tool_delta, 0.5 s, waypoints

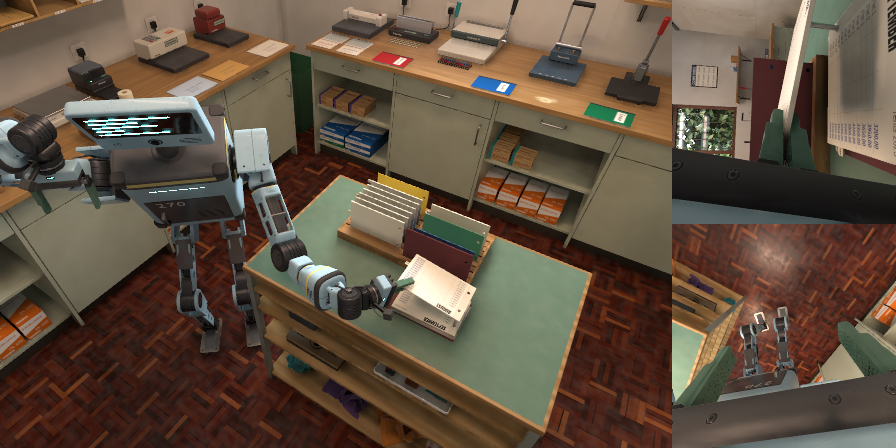R -672 731 839, 0 100 0, -99 0 -15, 110. L 218 1041 837, 88 13 46, -17 98 5, 4. Base. Camera 1166, 0 69 72, 100 0 0

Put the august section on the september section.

R499500500 L502520502500500500496 B499500500
